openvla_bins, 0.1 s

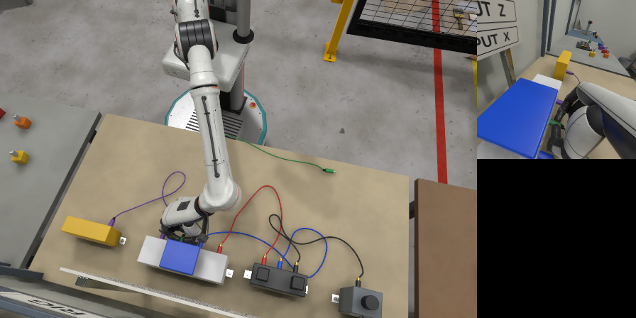R -183 266 1003, -3 74 67, -96 -21 19, 0, tips 25 52 154, 26 79 156, 9 64 88, -15 62 79, -31 60 72. Base. Camera 1875, -1 -43 -90

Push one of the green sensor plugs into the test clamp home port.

128 128 128 128 128 128 0 128 128 128 128 128 128 128 128 128 128 128 128 128 128 128 128 128 128
